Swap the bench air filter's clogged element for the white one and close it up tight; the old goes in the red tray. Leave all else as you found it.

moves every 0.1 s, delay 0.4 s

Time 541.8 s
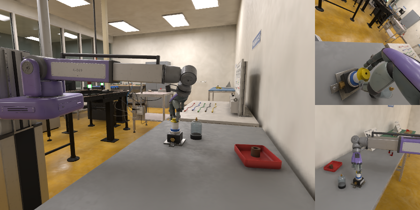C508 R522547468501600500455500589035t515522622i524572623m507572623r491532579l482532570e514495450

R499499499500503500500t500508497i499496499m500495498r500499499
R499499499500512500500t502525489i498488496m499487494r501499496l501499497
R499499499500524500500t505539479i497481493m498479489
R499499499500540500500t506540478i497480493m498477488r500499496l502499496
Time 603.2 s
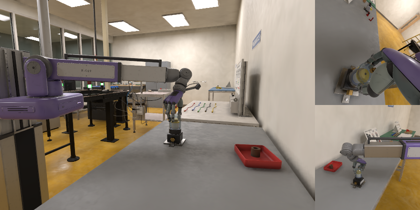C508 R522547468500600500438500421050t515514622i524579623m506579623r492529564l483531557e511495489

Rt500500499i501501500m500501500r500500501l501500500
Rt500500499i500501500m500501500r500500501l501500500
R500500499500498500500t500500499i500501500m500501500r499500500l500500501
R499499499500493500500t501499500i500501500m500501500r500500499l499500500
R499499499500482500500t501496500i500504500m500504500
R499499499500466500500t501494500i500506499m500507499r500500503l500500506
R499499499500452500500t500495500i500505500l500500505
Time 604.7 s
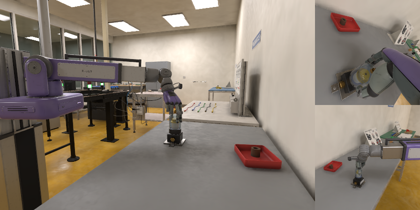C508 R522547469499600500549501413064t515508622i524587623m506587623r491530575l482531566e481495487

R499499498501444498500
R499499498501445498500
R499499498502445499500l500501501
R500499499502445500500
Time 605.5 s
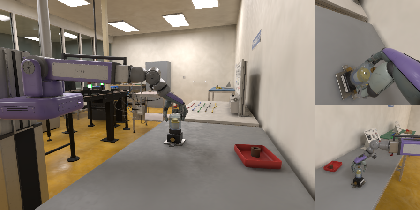C508 R522547468499600499589501545064t515508622i524587623m506587623r491531578l482532570e474495456

R500499499501444501500
R500499499501444501500
R500499500501444501500
R499498500500448501500t500502500i499498500m500497500
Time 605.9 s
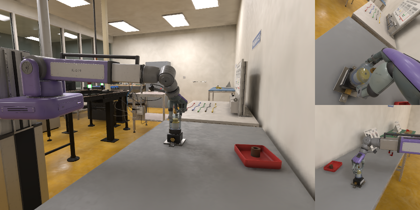C508 R522547468501600499533501594064t515508622i524587623m506587623r491531578l482532570e491495446

R499498500500460502500t500505500i499494500m500494500
R499498500500474502500t500509500i500491500m500495500
Rt500503500i500496500m500495500
R499499499t500501500i500501500m500495500
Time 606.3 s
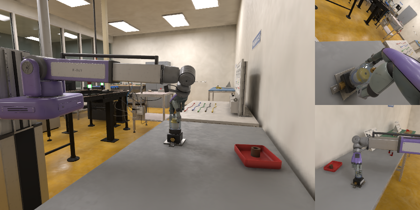C508 R522547468502600500461501592064t515508622i524587623m506587623r491531578l482532570e511495448

Rt500496500m500499500
R499499499500504500500t501512499i499492500m500494499r500500498l501500499
R499499499500515500500t502530493i499482499m500484496r500499496l501499496
R499499499500528500500t504545483i498474496m500475492l502499496
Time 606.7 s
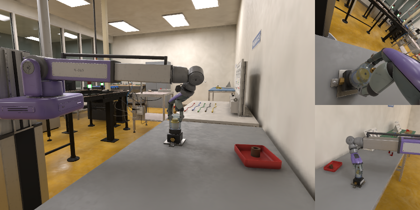C508 R522547468500600500441500581054t515512622i524582623m506581623r491531578l482532570e516495451

R499499499500541500500i498475496r500499496l502499496
R499499499500551499500t505544482i497473495m499474492r500499496l502500496
R499499499500555499500r500499496l501499496
R499499499501555499500i497474495m499475492r500499496l501499496
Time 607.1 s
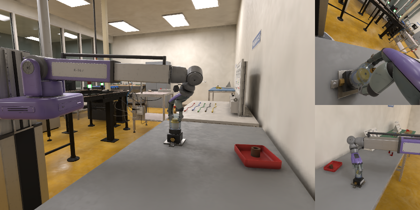C508 R522547468500600500457500590050t515515622i524580623m506580623r492531575l482532567e513495449

R499500499501556499500t504541484i497476496m500477493r500499496l501499496
R499500499500556499500t503535488i498480497m501481495r500499496
R499500500500555499500t502527492i498484498m501485496r500499496l500500497
R499500500500555499500t501520495i499488499m501489498r500499496
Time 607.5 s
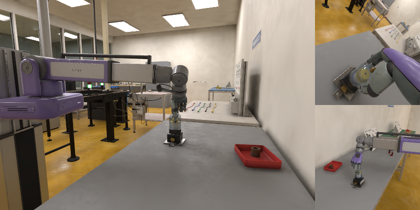C508 R522547468499600499527501596049t516515622i524580623m505579623r492529571l483531562e494495446

R499500499500555499500t501515497i498490500m500491499r500500496
R499500500500556499500t500511498i498492500m500492499l500501499
R499500500499556499500t500513497i498490499m500491498r500500497
R499500500499556499500t501523494i498485498m500486496r500501498l501501501
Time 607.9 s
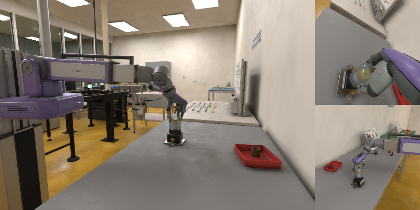C508 R522547468499600500586501552050t516515622i524581623m506580623r492528567l483530558e476495454

R499500500499556499500t503538487i498477497m500478494
R499499499499554499500t505544482i497474495m499475492r500501498
R499499499499550500500t505545482i497472495m499473492
R499499499499545500500i497473495m499474492l500499500
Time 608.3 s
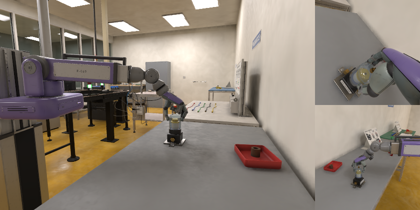C508 R522547468499600501598501479051t515515622i524580623m506580623r492528565l483531557e469495470

R499499499499538500500t507542484i497475496m500476493
R499499499499532501500t508537487i496479497m500479494
R498499498499526501500t510529492i496484498m500483496l501500500
R497499498499523501500t515520496i496489499m498487498r499500498
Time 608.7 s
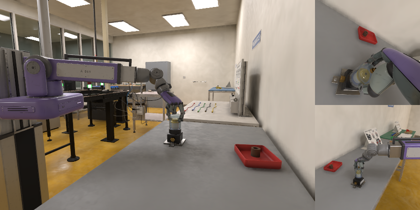C508 R522547469500600501562501422049t512515622i525579623m506580623r492529565l483531557e477495484

R496499498500520500500t518514498i496493499m497489498
R498499499500516500500t516510499i496494499m497491498
Rt515507500i496495500m498494499
Rr499500500l500500502
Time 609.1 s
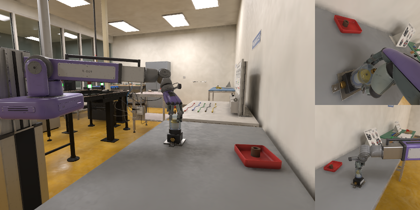C508 R522547469500600500530500405049t504516621i526578623m509581623r492529564l483531556e485495490

Rt516512499i498492500m499493499l501500503
Rt519522495i498487499m500489497r500500501
Rt512527494i498485499m500487497l501500502
R501500500500501500500t505511499i499494500m500495499l500501500
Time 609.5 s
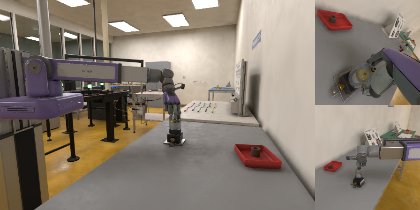C508 R522547468500600500517500402050t506514622i524580623m506579623r492529564l483531556e488495491

Rt499499500i500501500m500501500l500500499
Rl500500499
Rt500498500i500501500m500501500
Ri500501500m500501500
Rt501497500i500502500m500502500
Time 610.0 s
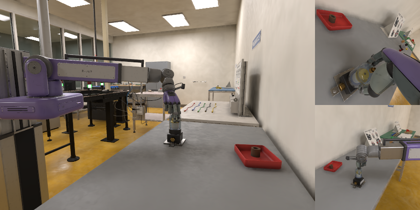C508 R522547468500600499516499401051t511514622i523580623m506579623r492529566l482531558e489495491

Rt501494500i500506500m500508500r500500502l500500502
Rt503493500i500509500m500511500r500500505l500500506
Rt504495500m501508500r499501510l500500505
Ri500503500m501503500l500501509
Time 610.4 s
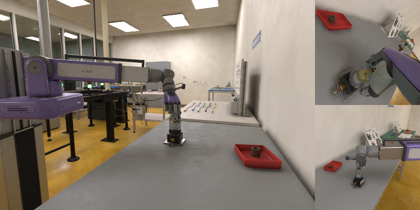C508 R522547468500600499516499401055t510512622i524582623m505581623r492529565l482530557e489495491

Rr499502507l500502507
Rt501500500l500502507
Rr500501502l500501502
Rl500501502
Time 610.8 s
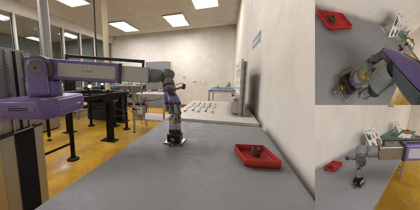C508 R522547468500600499516499401071t513505622i524590623m506591623r492529572l482530562e489495491

Rl500500502
R499498499
R499490499
R499479499
R499468499501499500500
R499461499501498499500
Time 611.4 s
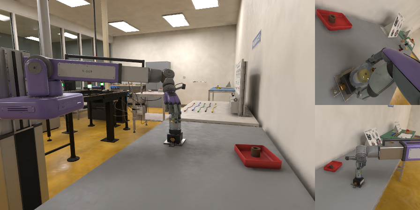C508 R522547468500600500516499401071t515505622i524590623m506591623r491531578l482532569e489495491

R498464499501492498500
R498472499501486496500
R498479499501482495500
R498480499502481494500
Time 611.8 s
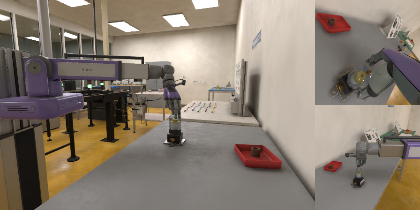C508 R522538468500600500517500401071t515505622i524590623m506591623r491531578l482532570e488486491

R498480499502480494500
R499479498503480495500
R499480498503481495500
R499481498503482495500
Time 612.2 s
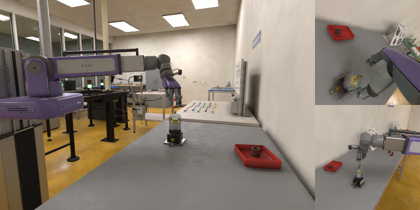C508 R522527468505600502535500406071t515505622i524590623m506591623r491531578l482532570e480478488

R498485498503485496500
R499488498502489497500
R499493499501494498500
R499497499
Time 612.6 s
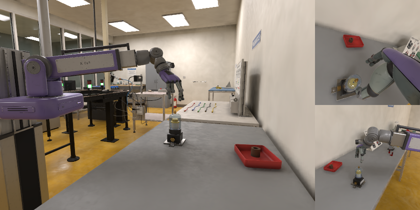C508 R522519469511599508559500419071t515505622i524590623m506591623r491531578l482532570e472473481

hold
hold
hold
hold
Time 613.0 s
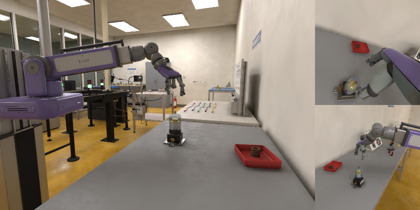C508 R522515468513599511569499428071t515505622i524590623m506591623r491531578l482532570e469471478

hold
hold
hold
hold
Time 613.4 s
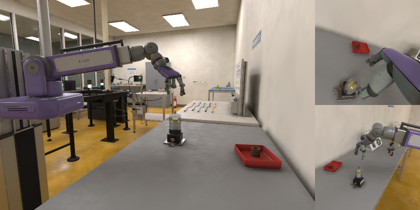C508 R522515468513599512569499428071t515505622i524590623m506591623r491531578l482532570e469471478

hold
hold
hold
hold
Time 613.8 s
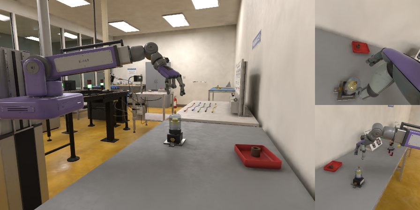C508 R522515468513599512569499428071t515505622i524590623m506591623r491531578l482532570e469471478

done
